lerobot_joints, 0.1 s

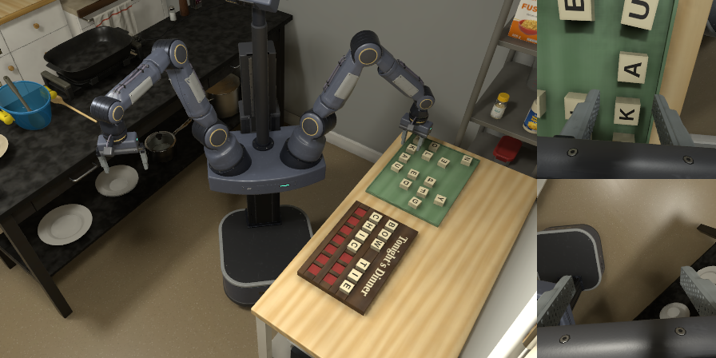R joints 60 -4 29 83 -15 90 -33, 311 -465 299, 0 0 -100, 0 -100 0, 110. L joints 45 5 -40 107 2 48 -129, 104 571 79, 0 0 -100, -69 -73 0, 54. Torso joints 500. Base. Camera 1422 -132 1338, -69 7 -72, 12 99 -2
{"right_j1.pos": 60.3, "right_j2.pos": -4.2, "right_j3.pos": 28.8, "right_j4.pos": 83.5, "right_j5.pos": -14.9, "right_j6.pos": 89.6, "right_j7.pos": -32.7, "right_grip.pos": 100, "left_j1.pos": 45.0, "left_j2.pos": 5.4, "left_j3.pos": -39.9, "left_j4.pos": 107.5, "left_j5.pos": 2.3, "left_j6.pos": 48.3, "left_j7.pos": -128.6, "left_grip.pos": 49, "t1.pos": 499.8, "forward.pos": 0.0, "left.pos": 0.0, "turn_left.pos": 0.0}

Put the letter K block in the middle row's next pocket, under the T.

{"right_j1.pos": 60.3, "right_j2.pos": -4.2, "right_j3.pos": 28.8, "right_j4.pos": 83.5, "right_j5.pos": -15.0, "right_j6.pos": 89.6, "right_j7.pos": -32.6, "right_grip.pos": 100, "left_j1.pos": 51.2, "left_j2.pos": 10.1, "left_j3.pos": -41.1, "left_j4.pos": 104.0, "left_j5.pos": 9.3, "left_j6.pos": 48.3, "left_j7.pos": -139.1, "left_grip.pos": 49, "t1.pos": 499.9, "forward.pos": 0.0, "left.pos": 0.0, "turn_left.pos": 0.0}
